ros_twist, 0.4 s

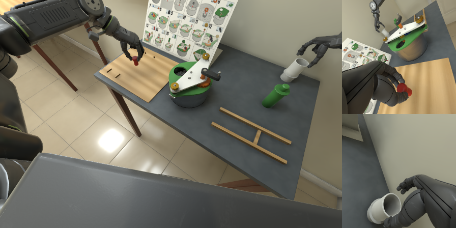R 687 -450 111, 0 0 -100, 98 20 0, 63, tips 13 2 104, 20 77 106, 5 77 105, -9 33 55, -18 33 50. L 567 243 115, 0 0 -100, -23 97 0, 16, tips 13 -25 104, 20 -53 105, 5 -54 105, -8 -34 49, -18 -33 45. Base. Head 10 60. Camera 120 12 488, 49 9 -87, 17 -98 0

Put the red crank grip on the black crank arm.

right_twist: {linear: {x: 0.000, y: 0.000, z: 0.000}, angular: {x: 0.00, y: 0.00, z: 0.00}}
right_gripper: {position: 0.063}
right_thumb: {thumb_x: 0.000, thumb_y: 0.000, thumb_z: 0.000}
right_index: {index_x: 0.000, index_y: 0.000, index_z: 0.000}
right_middle: {middle_x: 0.000, middle_y: 0.000, middle_z: 0.000}
right_ring: {ring_x: 0.000, ring_y: 0.000, ring_z: 0.000}
right_little: {little_x: 0.000, little_y: 0.000, little_z: 0.000}
left_twist: {linear: {x: -0.053, y: -0.195, z: 0.121}, angular: {x: 0.01, y: -0.02, z: -0.44}}
left_gripper: {position: 0.001}
left_thumb: {thumb_x: 0.000, thumb_y: -0.006, thumb_z: -0.001}
left_index: {index_x: -0.001, index_y: 0.003, index_z: -0.002}
left_middle: {middle_x: 0.000, middle_y: 0.004, middle_z: 0.000}
left_ring: {ring_x: 0.000, ring_y: -0.001, ring_z: -0.002}
left_little: {little_x: -0.001, little_y: -0.002, little_z: -0.003}
cmd_vel: {linear: {x: 0.000, y: 0.000}, angular: {z: 0.000}}
head: {pan: 0.00, tilt: 0.00}
